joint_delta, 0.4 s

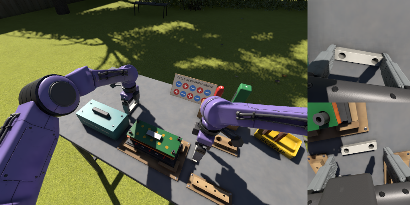R joints 121 51 59 127 -52 -88 29, 396 -166 64, 0 0 -100, 91 -41 0, 94. L joints 112 3 26 55 -9 -74 -71, 641 147 15, 0 0 -100, 91 -41 0, 85. Torso joints 671. Base. Head 3 45. Camera 131 3 569, 70 3 -71, 5 -100 0

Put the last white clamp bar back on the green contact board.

R433490480496405554502500 L622521512592530451539493 T501 B500500500
